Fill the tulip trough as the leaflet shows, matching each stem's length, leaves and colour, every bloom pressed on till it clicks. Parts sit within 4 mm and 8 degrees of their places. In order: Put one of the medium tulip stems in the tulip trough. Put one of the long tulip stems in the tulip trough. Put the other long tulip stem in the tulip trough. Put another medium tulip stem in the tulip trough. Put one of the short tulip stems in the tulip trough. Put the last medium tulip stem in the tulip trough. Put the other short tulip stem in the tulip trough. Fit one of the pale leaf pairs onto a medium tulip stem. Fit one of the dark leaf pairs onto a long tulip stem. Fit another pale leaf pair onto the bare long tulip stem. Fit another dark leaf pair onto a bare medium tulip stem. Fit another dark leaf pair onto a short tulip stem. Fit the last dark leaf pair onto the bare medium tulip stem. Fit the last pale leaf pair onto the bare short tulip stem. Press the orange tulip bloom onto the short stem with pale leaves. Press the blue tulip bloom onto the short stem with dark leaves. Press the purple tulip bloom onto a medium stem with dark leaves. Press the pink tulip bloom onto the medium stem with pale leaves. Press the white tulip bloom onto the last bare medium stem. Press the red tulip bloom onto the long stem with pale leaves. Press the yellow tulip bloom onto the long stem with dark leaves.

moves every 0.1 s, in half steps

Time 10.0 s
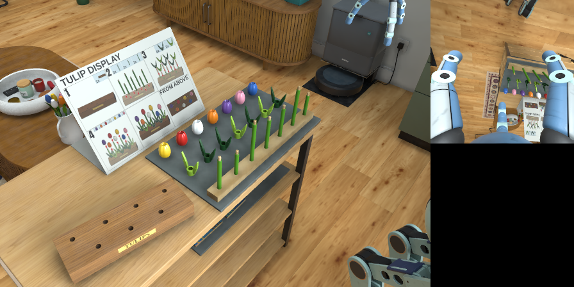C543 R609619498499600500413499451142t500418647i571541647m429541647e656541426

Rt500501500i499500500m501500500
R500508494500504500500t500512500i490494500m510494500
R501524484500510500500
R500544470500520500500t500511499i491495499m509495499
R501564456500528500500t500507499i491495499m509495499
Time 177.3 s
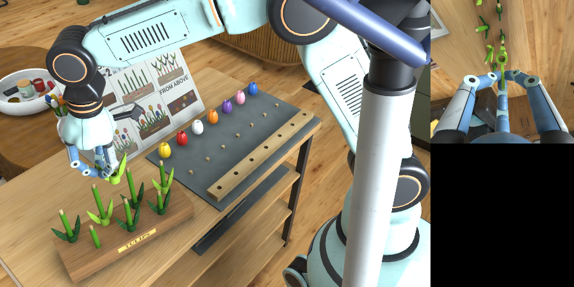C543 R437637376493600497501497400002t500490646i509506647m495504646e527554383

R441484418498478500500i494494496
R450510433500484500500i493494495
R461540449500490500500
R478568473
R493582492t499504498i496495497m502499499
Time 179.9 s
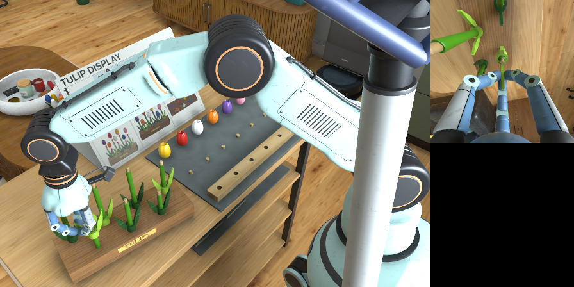C543 R423672367496600495508495400002t500490646i509506646m494504646e504574378

R500558500
R500546500
R500528500t500503499i496497498m502499499
R502514498t500501500i499499500m501500500
Rt500499500i501501500m499501500
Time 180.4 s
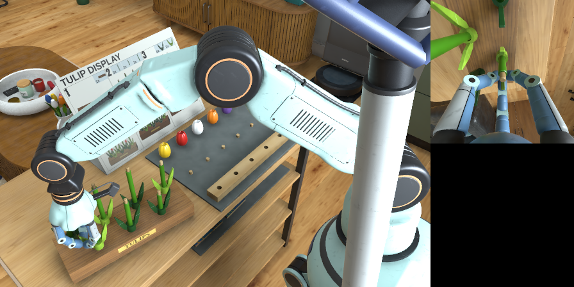C543 R423682367496600495508495400003t500490647i509506647m494504646e501578378

R500500500t500497500i503501500m497502500
Rt500495500i505502500m495503500
Rt500492500i507503500m491505500
R500500500t500495500i504502500
hold
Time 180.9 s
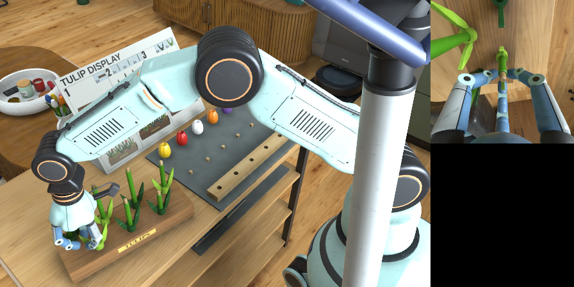C543 R423683367496600495508495400018t500482647i515509647m487508646e501578378

hold
hold
R500480500t500488500i510506500m489506500
R500458500t500485500i513508500m487507500
R500430500
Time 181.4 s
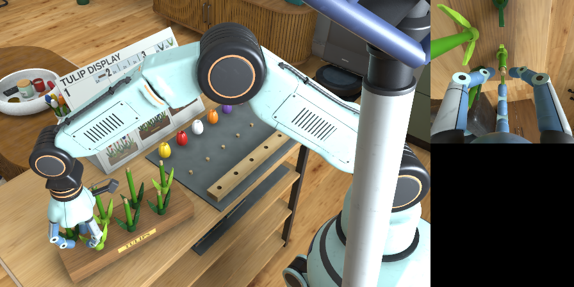C543 R423678367496600495508495400035t500473647i522513647m478513646e503576378

R500408500
R500394500
R500392500
R503402508
R509412519500502500500
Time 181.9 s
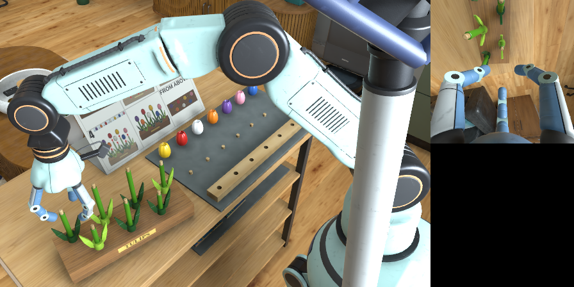C543 R423651368495600495508495400049t500467647i529517647m472516646e510568379

R523444544500508498500
R536476566502514498500
R545504583502520498500
R550522589500522498500
R552530592500522498500
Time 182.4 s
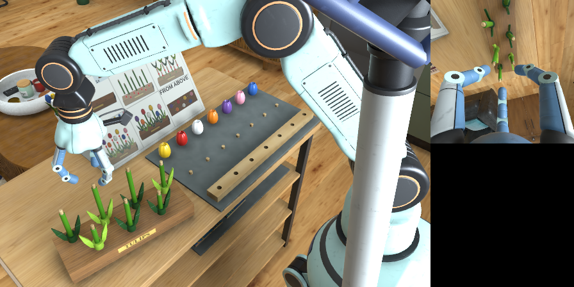C543 R433646386495600496493495400049t500467647i529517647m472516646e520560386

R552532592502522498500
R552532592502524498500
R552532592502524498500
R552532592502522498500
R550532591502522498500
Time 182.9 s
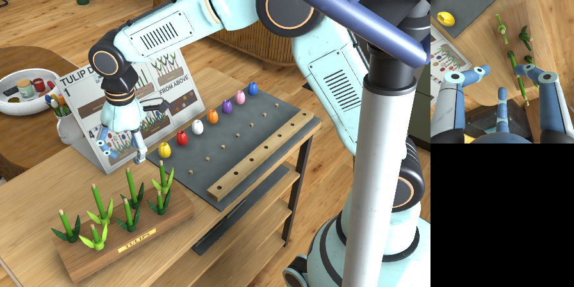C543 R447655412496600497472496404049t500467647i529517647m472516646e527557395

R550532591502522498500
R550532591502522498500
R550532591502522498500
R552532592502524498500
R552532592502524498500
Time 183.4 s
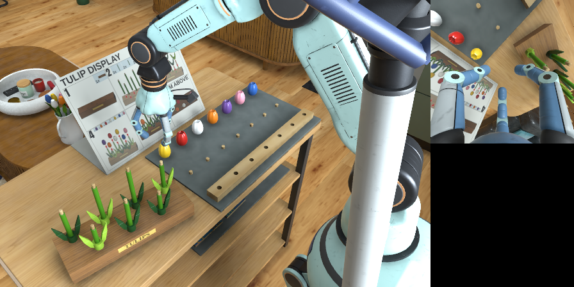C543 R461664437497600499452497412049t500467647i529517647m472516646e530558404

R552532592502522498500
R550532591500522498500
R550532591500522498500
R550532591502522498500
R552532592502522498500
